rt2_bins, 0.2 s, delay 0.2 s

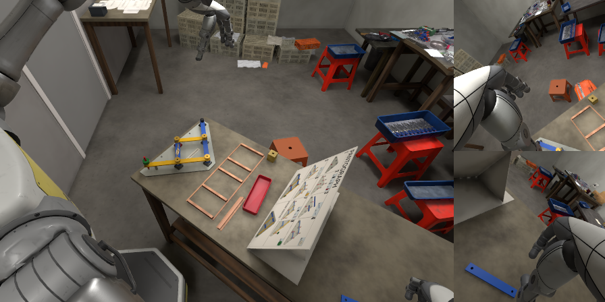R 513 -743 172, 0 1 -100, 95 31 0, 17, tips 16 28 122, 18 74 124, 7 47 80, -11 43 71. L 644 -11 516, 0 0 -100, -100 0 0, 104, tips 9 10 133, 25 -112 135, 6 -113 135, -11 -113 131. Base. Camera 158 -453 822, 52 41 -75, 65 -76 3

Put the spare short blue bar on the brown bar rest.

0 128 128 127 128 128 128 213 128 128 128 128 128 128 128 128 128 128 128 128 128 128 128 128 128 128 0 128 128 128 128 128 128 128 128 128 128 128 128 128 128 128
